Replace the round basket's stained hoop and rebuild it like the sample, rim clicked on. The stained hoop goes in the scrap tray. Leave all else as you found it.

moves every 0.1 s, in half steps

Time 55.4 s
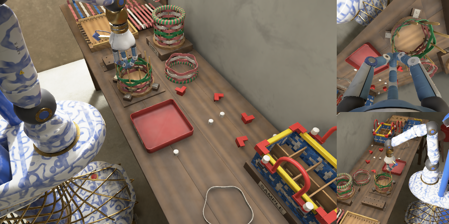C551 R453647426499600500560501580000t500493647i506503647m494504648e403549371

R500500500t500504498
R500502500
R500512500i495497497
R500520497t500504498
R500520497
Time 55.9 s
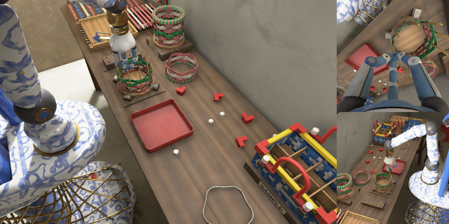C551 R453649426499600499560501580000t500493647i507504647m494504647e404549372

R500514500
R501512501
R500512500
R499514499t500504498i494497497m506497497
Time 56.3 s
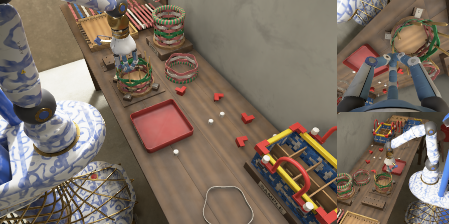C551 R453652426499600500560501580000t500495646i505503646m496503646e405550373

R500516500
R500516500t500505498
Ri494496497
Ri493496497m507496497
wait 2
R500510500
R500502500
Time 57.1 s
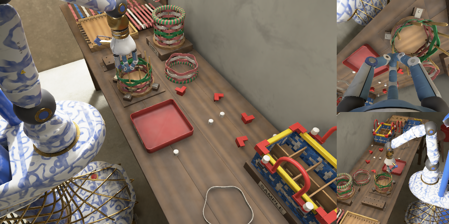C551 R453652426499600500560500580000t500495646i505503646m497502646e405550373

R499496499
R499490499
R500482500t500505497m507496495
R501476501t500505497i493496496m507496495
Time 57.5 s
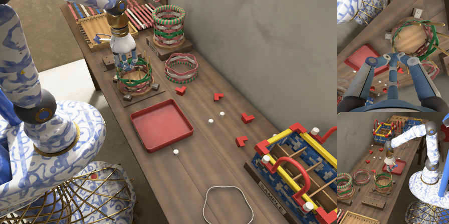C551 R453649426499600499560501580000t500494647i505503647m495503648e404549372

R505476514t500483505i512507504m488507503
R508480530t500441505i550529504m450529504
R517490555500500497500t500417493i571541494m430540494
R522496572t500430488i563537490m433538487
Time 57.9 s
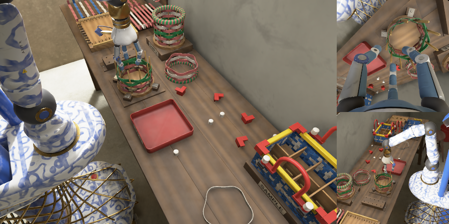C551 R455645432500600499560500580086t500445653i542524653m458524654e406550375

R519500563500500497500t500460485i541524484
R515500543t500485492
R506500522
Ri503502498
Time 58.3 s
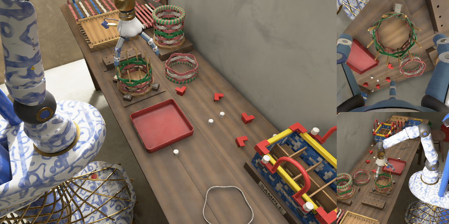C551 R458645443501600499560500580142t500405639i582547638m418547639e411552382

Rt500498499
Rt500499500
hold
R500502500t500501500
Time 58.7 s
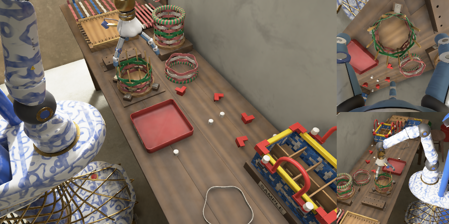C551 R458645443501600499560500580142t500403638i583548638m417548638e411552382

R500520500
R501540499501500499500
R501556499
R499562499
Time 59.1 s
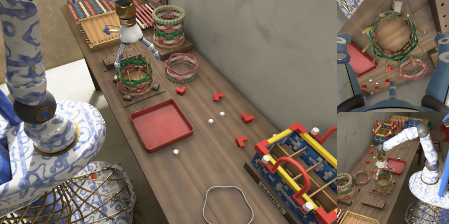C551 R458653443502600500560499580142t500404638i583548638m417548638e413553384

R500564500
R500560500
R500546500
R500530500
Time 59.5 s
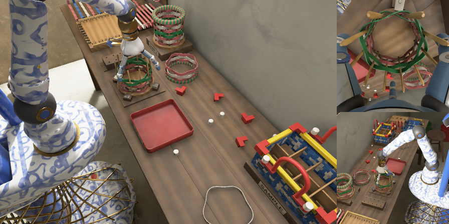C551 R458666443502600500560499580142t500404638i583548638m417548638e417556389

R500514500
hold
hold
Rt500502502i497498502m503499502
Rt500508506i492495506m508496506
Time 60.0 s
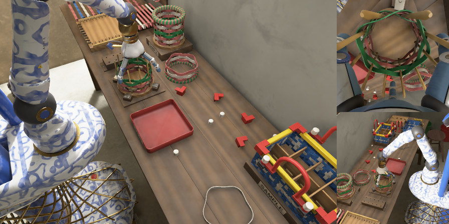C551 R458668443502600500560499580142t500404638i583548638m417548638e418556390

Rt500512508i490494508m511494508
Rt500512507i490494507m511494507
Rt500511504i490494504m511493504
Rt500501500i494496502m511494502
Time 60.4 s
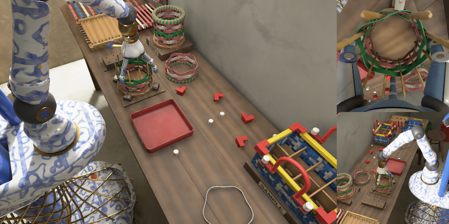C551 R458668443502600500560499580142t500415645i574543645m429541646e418556390

Rt500496497i499499500m510494500
Ri503501499m510494500
Rm510494500
Rm510494500
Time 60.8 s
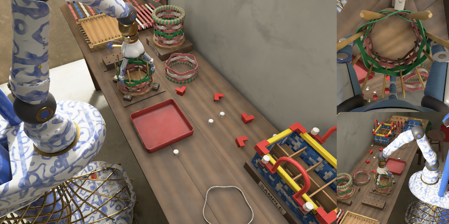C551 R458668443502600500560499580142t500412642i575543644m442534647e418556390

Rm510494500
Rt500521507i484491506m515492501
R499500499t500535509i466481509m531483498
Rt500545507i451472506m544475492
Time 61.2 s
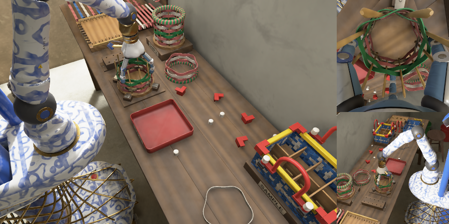C551 R458668442502600500560499580138t500418645i574543644m446531646e418556390

Rt500540505i451471506m545474491
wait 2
R503498500m545475491
R506492500
R506486500
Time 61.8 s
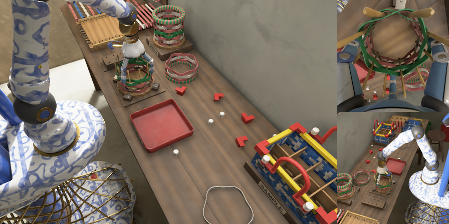C551 R458667442501600499560500580136t500420646i574544644m446531647e418556390

R503482500502500496500
R501486501502500496500t500537505m545476490
R501490501t500537504m545479490
hold
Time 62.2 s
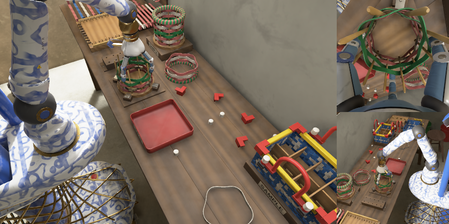C551 R458666442502600500560499580135t500420646i573544644m447529648e417556389

Rm546481490
hold
R501488501499498496500
R501480501496498496500
R501474501t500536504i451469506m546482490
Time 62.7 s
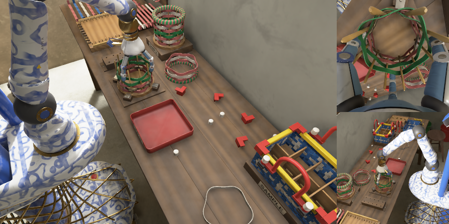C551 R459664442502600499560500580135t500420646i574544644m447529648e417556388

R501472501
R501472501
R501472501
R501472501i450469506m547483490
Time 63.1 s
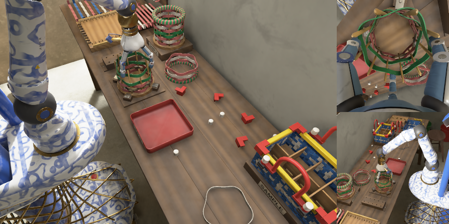C551 R459659442502600499560500580135t500420646i574544644m448530648e415555387

R501474501
R500484500
hold
Ri448469506
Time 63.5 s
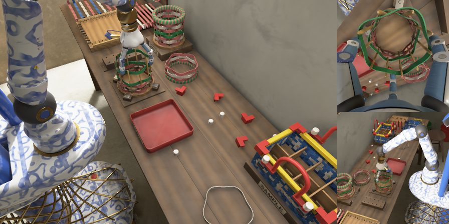C551 R459656442503600499560500580135t500421646i575544644m448530648e414554386

hold
Rt500535504m547483489
hold
hold
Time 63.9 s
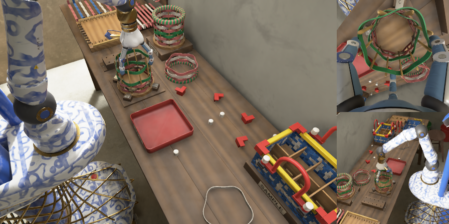C551 R459656442503600498560500580135t500421646i575544644m448530648e414554386

R503496500500500500500
R503492497500500506500t500534504i447469505m547484489
R503486497500500506500
R501480499
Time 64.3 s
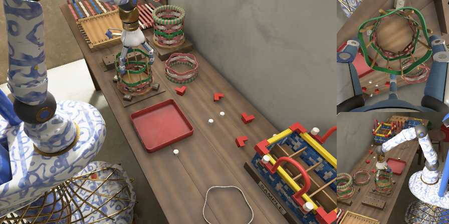C551 R459655442499600498560502580135t500421646i575544643m448531648e415554386

R499476499
R499472499t500533504i445469505
R500466500
R500462500
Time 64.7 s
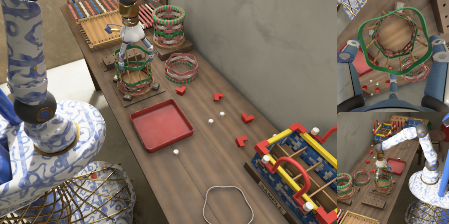C551 R459650442498600498560503580135t500421647i575544643m449531648e414554384

R499470499
Rt501531504i444469505
hold
R500500500
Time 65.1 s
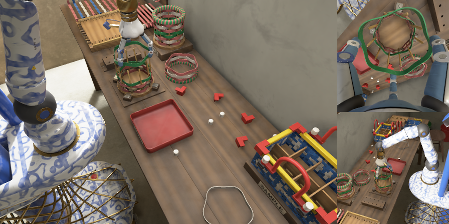C551 R459646442500600498560502580135t500421647i575544643m449531648e413553383

hold
R511500503t501526504i448472506m542487492
R529500511t501522504i452474507m539490494
R551500521500498500500t501520504i454475508m536491495
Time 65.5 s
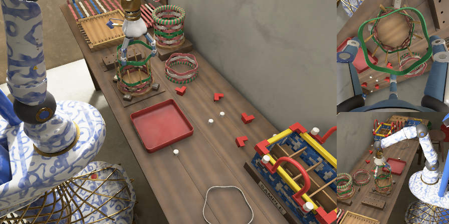C551 R463646444499600498560502580135t500421646i575544643m448532648e415554385

R573500531t501518504i456477508m534492496
R586502536t501516504i458477509m533493497
R589502539500500497500t501515504i458478509m532494497
R591502539t501515504i459478509e553546549
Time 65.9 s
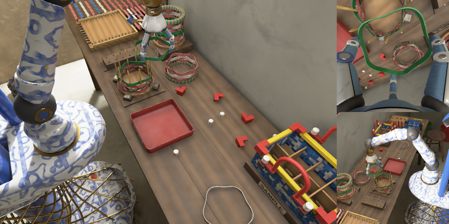C551 R482646452500600498559502581136t500420646i575544643m448532648e426561394

R591502539502498496500t501515504i459479509m531494497
R590504540t501515504
R590506537t501515504i460480509m530495498
R583524535t501515504
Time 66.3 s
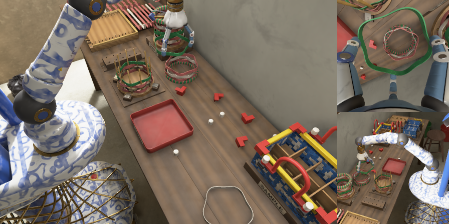C551 R502648460500600498558502581136t500420646i575544643m448532648e440576405

R571550531500498497500t501514504
R551572521t501514503
R526586511
R510584505
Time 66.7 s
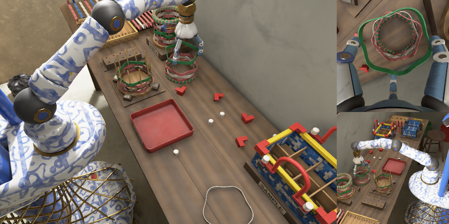C551 R511664464501600497558502582136t500420646i575545643m448532648e450591411

R503568503
R501548501
R500532500
R499516499
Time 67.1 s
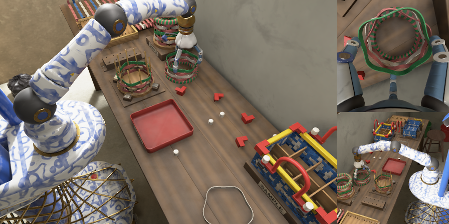C551 R511674464502600498558501582136t500420646i575545643m448532648e451594412

R500506500
R500500500
hold
Rt501513504i463481509m528492498
Rt501506502i483491507m513496500
Rt500499500i500500501m500501500
Ri501501499m499501500
Rt500499500i501501499m499502500
R500490500t500498500i501500499m499501500
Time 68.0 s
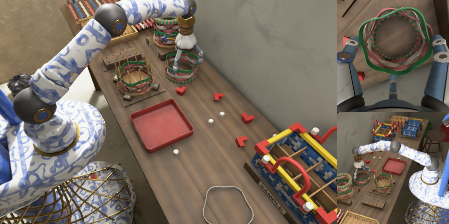C551 R511675464501600498558501582141t500418646i578546642m446532648e451594412

R500474500t500497500i502501498m498502500
R500448500t500493497i507503494m486508500
R499422499t500489494i512506491m476513494
R490408495500498500500t500488492i513507490m475513490
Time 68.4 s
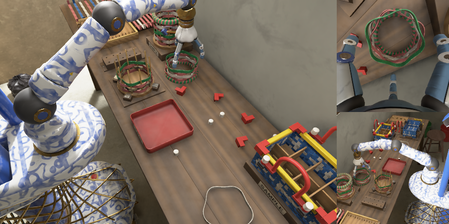C551 R511664464502600498558501582142t500412644i583549638m434540647e450591411

R476402492500494500500t500492494i508504494
R451418482500484500500i502501498
R424446472500474503500i498498501
R404472465500470503500i496498502
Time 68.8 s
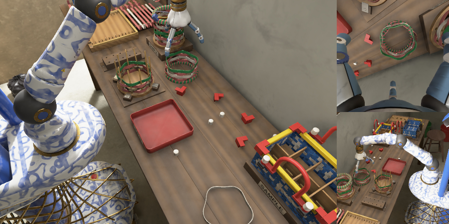C551 R501646460502600499548500588142t500404637i590552633m418548638e441576405

R399490462499468501500i496498502
R396498462499466501500i497498503
R396500462500466503500i497498503
R396500462500468503500i497498503
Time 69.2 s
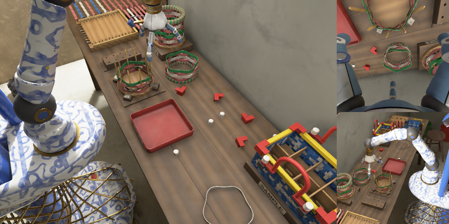C551 R478645452502600500524500597142t500404637i586550636m417548638e425560393

R397500464500468503500
R414502470500472503500
R438502476499478501500
R463500485499488501500
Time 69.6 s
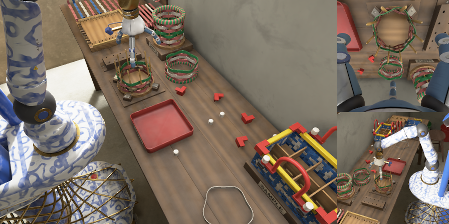C551 R460645445502600500503499600142t500404637i583548638m417548638e414553383

R486500496
hold
hold
R500502500
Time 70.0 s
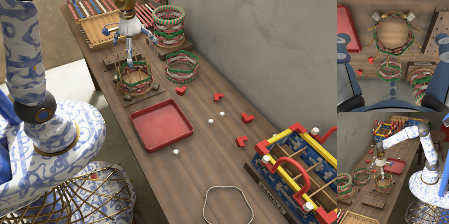C551 R458645445501600500502500600142t500404637i583548638m417548638e413553382

R500516500
R500534500503498500500
R500548500
R500556497500500500500
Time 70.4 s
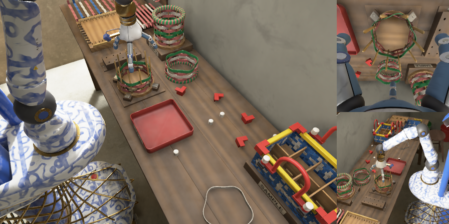C551 R458651445501600501501499600142t500404637i583548638m417548638e415553384

R500560500
R500560500
R500556500
R500552500
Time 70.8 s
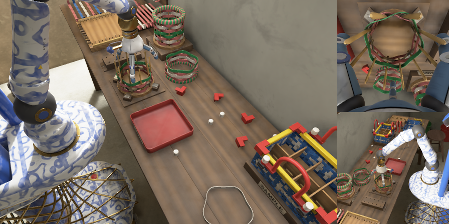C551 R458665444501600501501499600142t500404637i583548638m417548638e419556388

R500540500
R500526500
R500512500
hold
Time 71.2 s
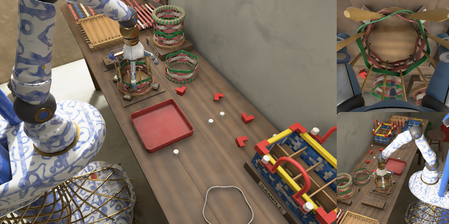C551 R458672444501600501501499600142t500404637i583548638m417548638e421558391

hold
Rt500506504i495497504m505497504
Rt500511507i490494507m510494507
Rt500512508i490494508m510494508
Rt500510506i490494506m510494506
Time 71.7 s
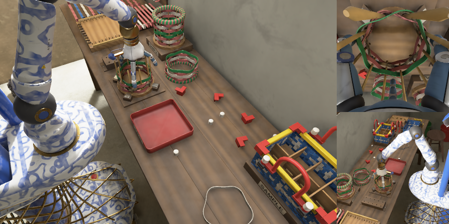C551 R458672445501600501501499600142t500413643i576544643m424544643e421558391

Rt500508503i490494503m510494503
Rt500495497i500499500m511493501
Rt500495497i501500500m510494501
Ri503501499m510494500
